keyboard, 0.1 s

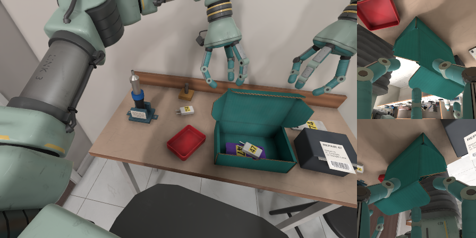R 332 262 375, -37 89 -27, 19 -21 -96, 60, tips 0 -37 146, 33 19 147, -33 19 147. L 136 267 402, 23 89 -40, 47 26 84, 60, tips 0 38 147, 33 -19 147, -33 -19 147. Base. Camera 1308, 0 73 69, 100 0 0

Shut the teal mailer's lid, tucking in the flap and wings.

R> f1 x1
